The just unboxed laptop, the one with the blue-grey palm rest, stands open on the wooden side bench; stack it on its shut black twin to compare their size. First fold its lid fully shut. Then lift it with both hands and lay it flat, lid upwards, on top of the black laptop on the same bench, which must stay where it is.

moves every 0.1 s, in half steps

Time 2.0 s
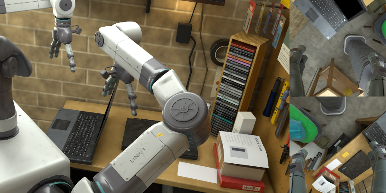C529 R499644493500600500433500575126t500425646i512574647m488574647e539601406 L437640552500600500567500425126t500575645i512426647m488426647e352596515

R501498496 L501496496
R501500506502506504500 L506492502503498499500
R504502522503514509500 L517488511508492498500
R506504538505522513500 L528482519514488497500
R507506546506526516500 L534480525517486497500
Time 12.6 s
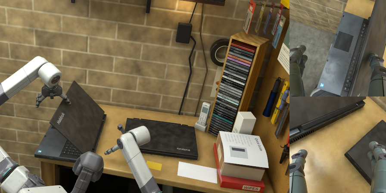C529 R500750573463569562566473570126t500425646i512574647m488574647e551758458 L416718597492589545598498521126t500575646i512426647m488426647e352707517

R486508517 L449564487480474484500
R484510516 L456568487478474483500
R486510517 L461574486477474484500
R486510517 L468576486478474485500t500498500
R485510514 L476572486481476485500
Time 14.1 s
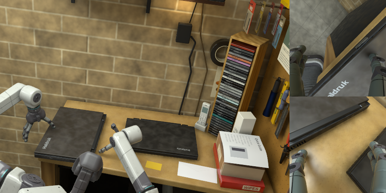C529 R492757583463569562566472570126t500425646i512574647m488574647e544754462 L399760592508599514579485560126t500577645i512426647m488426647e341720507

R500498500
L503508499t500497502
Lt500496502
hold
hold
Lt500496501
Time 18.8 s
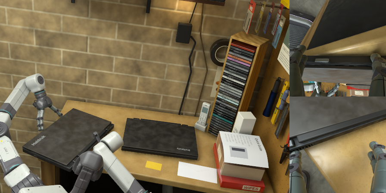C529 R473762563465576555571483568126t500414641i512574647m488574647e546758460 L407764621542585469554504584126t500580644i512426647m488426647e365739549

R459498460492506504500t500492494 L524498482501528496500t500492503
R453498456492508504500t500497498 L532496481499530497500t500490504
R449500454491510506500t500501501 L533496479499532497500t500489505
R448500455490510508500t500503502 L533496479499534497500t500488505
R451500462491510506500t500505503 L532496478499532497500t500487505
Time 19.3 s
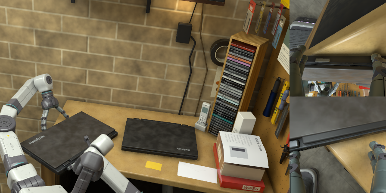C529 R462763551465579550574491567126t500413639i512574647m488574647e545760461 L414764620535585460571504570126t500580643i512426647m488426647e370731551

R456500468491510506500t500507504e482494509 L527496477499528497500t500486506
R465498476492510504500t500508504e488486507 L522496479498524496500t500485506
R476498486t500509504e492484504 L516496480498520496500t500484506
R486498493t500509504e495492504 Lt500484506
Rt500510505 L507496483t500483506
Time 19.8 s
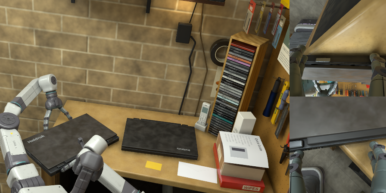C529 R457763547464581547575494566126t500419643i512574647m488574647e544757462 L417764619533584457577503564126t500578644i512426647m488426647e374728553

Rt500510505
R496498502t500510505 Lt500484505
R499498502t500511505 L503498485500510500500t500484505
R506496499500504500500t500512504 L497500493500504500500
R513496502499500502500t500511504 L488500499498500499500
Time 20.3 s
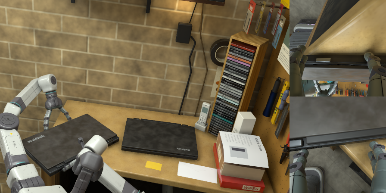C529 R457763546464581546575495567126t500430647i512574647m488574647e544757462 L417764619534584457576502564122t500564649i512426647m488426647e373728553

R528496519498498503500t500503501 L480496491499496497500t500498501
R540494534497496505500t500496499 L475490476499496494500t500510497e476516489
R536494536497496505500t500494498 L477492470499496494500t500512496e471522485
R529494532497496505500t500495498 L483492472499496494500e476522489
R529494532498496503500 L486494471499496494500e477518487
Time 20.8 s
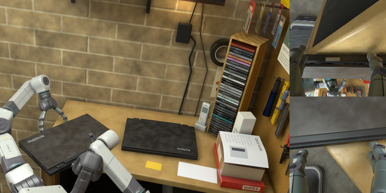C529 R466762556458581542572501570126t500426646i512574647m488574647e544757462 L412763615540582458573499568126t500574646i512426647m488426647e367734549

R523498527499496502500 L490498472t500502499e482508488
R513502521499498502500 L495500475500498500500e487500491
R503500514 L502502479500498500500e491496492
R492500509500500500500e491484506 L508500481e496492495
R487498508e494476506 L510500482e499492497
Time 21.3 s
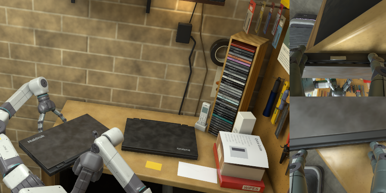C529 R469763560458581541572502570126t500425646i512574646m488574647e543755463 L412764611541582459572498569126t500575645i512426647m488426646e362732545

R486498510e491478506 L509498487e503492499
R484498509e487488505 L512498486e503492499
Le501492498
R483498508 Lt500499501
Rt500502501
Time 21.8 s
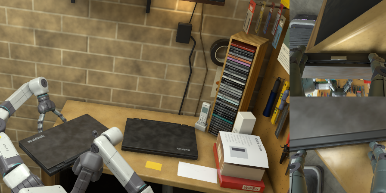C529 R469763561459581541572502569126t500423645i512573647m488574647e543752463 L412764611540582459572499569126t500576645i512426647m488426647e362729544

hold
Ri500501500
Rt500503501
R479498510 L515498486
R478498511 L517498482
R477496513i500502500 L518498481498500496500t500498500
R474496514t500504502 L521496480
R472490513t500505502 L521492480e502496501
R472486513i500503499 L519486479e503490499
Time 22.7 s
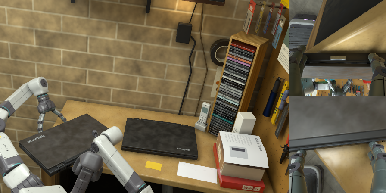C529 R469763561460582540572501569126t500423645i512573647m488574647e543751463 L412764611541582460572498570126t500575645i512426647m488425646e362728543

R473476511t500505502 L520476477e504486501
R474464509t500505502e479474510 L521464476m500501501e508486503
R475450505i500502499e484456506 L523450472t500499501e511486505
R475438498i500501499e484458506 L524440468m500502501
R476434496e478466507 L525436466e513482506
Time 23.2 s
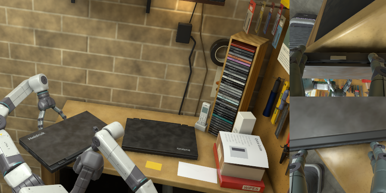C529 R470758562459583538571503571126t500426646i512576646m488574647e543745463 L412758611541582461571499571126t500575645i512426647m488425647e362723542

R477440499e474474509 L524442468t500499501e518472505
R476448503i500499500 L523450472e518474505
R476456503 L524456475
R473462504 L522464474
R473468504t500502501i500498501 L521470473
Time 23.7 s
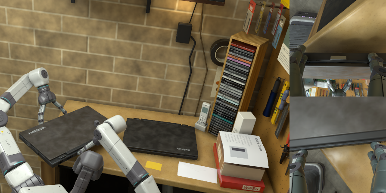C529 R471749560458583538570503571126t500426646i512576646m488574647e542740463 L413750610541582460571499571126t500575646i512426647m488425647e365716541

L520474475
R472478505i500497501 L521478476m500502501
R472480505t500502500 Lt500499500
hold
Lm500503501
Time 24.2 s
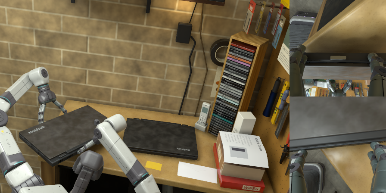C529 R471748560459583538571503571126t500425645i512575646m488574647e542739463 L413749610541582460571499571126t500575646i512426647m488425647e365716541

R476482503t500502501i500497502 L525480474
R484482506507498504500i500496502 L533480476499508494500
R496482509 L545480480
R507482512508500506500i500495502 L558480482
R517482511t500501501 L570480482497508493500
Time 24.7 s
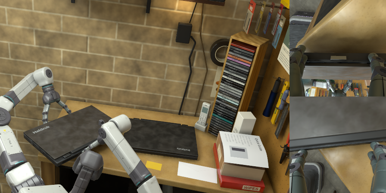C529 R476749561459583538571503571126t500425645i512576646m488574647e544740462 L418749611540583460571499570126t500575645i512426647m488426647e367715543

R525480512i500495502 L578480485m500503501
R532480514507500504500i500495502 L585480485
R534480514 L588480487498508492500
R536480515508500503500t500501500i500494502 L591478487m500504501
R536480515 L591478487500508493500
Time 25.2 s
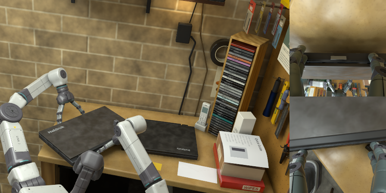C529 R494749564459583538572504569126t500425646i512575646m488574647e549741459 L438749614539582459572500569126t500576645i512426647m488426646e377712548

R536480515509500504500e500494500 L589476486
R536480515e497492501 L590476488498508492500
R536480515507500504500i500494503e493492503 L590476488t500497501
R536478515 L591476487500508493500
R536480515508500503500i500493503 L589476486
